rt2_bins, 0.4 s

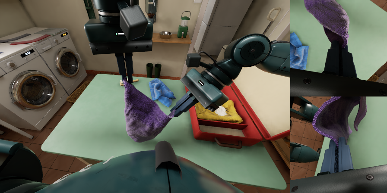R 317 -51 240, -26 55 -80, 90 43 0, 3. L 324 90 344, 0 0 -100, -30 96 0, 3. Base. Head 9 46. Camera 109 12 508, 69 10 -72, 15 -99 0

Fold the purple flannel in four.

0 132 125 137 106 116 111 252 130 136 118 128 128 183 255 128 128 128 128 128
